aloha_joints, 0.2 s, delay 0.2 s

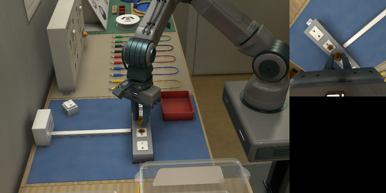R joints 32 53 81 105 -55 74 -167, 512 167 57, 0 0 -100, 78 -62 0, 26. Torso joints 436. Base. Camera 553 948 718, -5 -80 -60, -100 7 -1
[0.558, 0.925, 1.413, 1.837, -0.963, 1.288, -2.906, 0.23, 0.436, 0.000, 0.000, 0.000]

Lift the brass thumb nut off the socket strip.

[0.555, 0.922, 1.413, 1.828, -0.951, 1.297, -2.898, 0.33, 0.436, 0.000, 0.000, 0.000]
